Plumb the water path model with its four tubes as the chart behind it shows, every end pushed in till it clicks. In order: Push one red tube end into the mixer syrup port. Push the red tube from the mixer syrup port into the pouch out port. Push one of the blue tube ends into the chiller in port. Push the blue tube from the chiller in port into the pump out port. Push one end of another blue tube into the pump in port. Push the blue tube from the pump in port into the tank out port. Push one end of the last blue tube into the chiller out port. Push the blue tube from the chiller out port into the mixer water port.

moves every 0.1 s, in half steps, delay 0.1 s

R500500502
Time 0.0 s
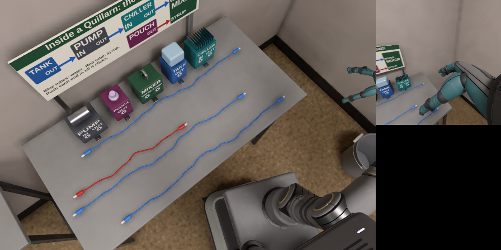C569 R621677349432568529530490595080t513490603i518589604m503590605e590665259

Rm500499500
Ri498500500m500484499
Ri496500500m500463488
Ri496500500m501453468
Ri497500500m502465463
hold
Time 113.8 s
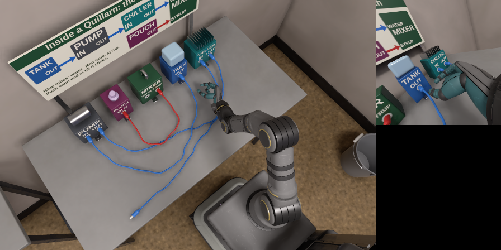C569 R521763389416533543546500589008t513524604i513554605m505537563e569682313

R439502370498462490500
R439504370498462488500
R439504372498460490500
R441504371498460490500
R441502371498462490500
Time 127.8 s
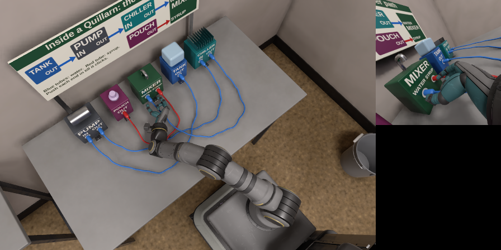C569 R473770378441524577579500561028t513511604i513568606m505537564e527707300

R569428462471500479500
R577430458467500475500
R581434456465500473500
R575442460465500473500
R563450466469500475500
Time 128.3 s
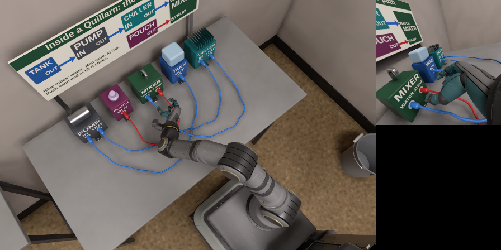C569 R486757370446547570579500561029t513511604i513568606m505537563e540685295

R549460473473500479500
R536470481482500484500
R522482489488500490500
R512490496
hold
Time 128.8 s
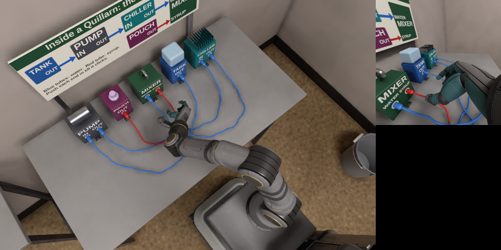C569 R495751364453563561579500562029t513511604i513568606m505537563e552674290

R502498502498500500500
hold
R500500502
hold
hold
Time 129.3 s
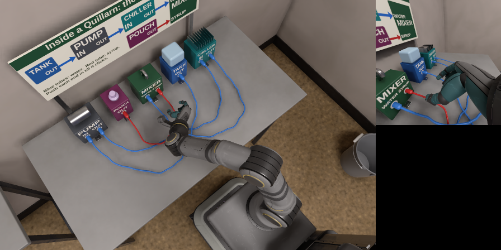C569 R495750364453564560579500562029t513511604i513568606m505537563e552674290

hold
hold
hold
hold
hold
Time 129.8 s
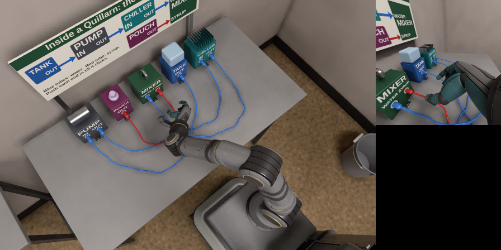C569 R495750364453564560579500562029t513511604i513568606m505537563e552674290

done
